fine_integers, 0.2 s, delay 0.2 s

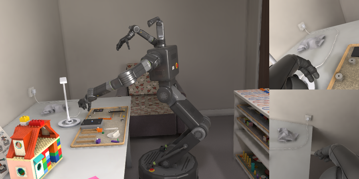R 461 -225 478, -5 41 -91, 99 12 0, 96, tips 15 -12 123, 21 106 124, 4 106 125, -13 107 122, -28 104 102. L 472 438 101, 21 -30 -93, -91 29 -29, 24, tips 15 -29 123, 23 -67 125, 6 -68 124, -10 -40 65, -21 -39 59. Base. Camera -648 1992 696, 41 -88 -24, -91 -40 -7
46101,-22546,47809,-18526,-20904,-3983,9600,1495,-1203,12307,2109,10564,12424,396,10632,12533,-1253,10668,12163,-2814,10436,10223,47157,43823,10136,17825,-25209,5768,2385,1543,-2878,12336,2348,-6747,12473,600,-6778,12448,-992,-4015,6466,-2123,-3904,5859,0,0,0

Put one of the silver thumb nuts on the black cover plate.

46091,-22544,47813,-18530,-20910,-3983,9600,1492,-1200,12307,2113,10562,12425,393,10631,12533,-1256,10666,12164,-2816,10434,10224,49154,42159,11609,18803,-21593,7964,3143,1482,-2358,12404,2325,-7027,12520,676,-7023,12528,-995,-4021,6588,-2100,-3927,5949,-1,-3,0
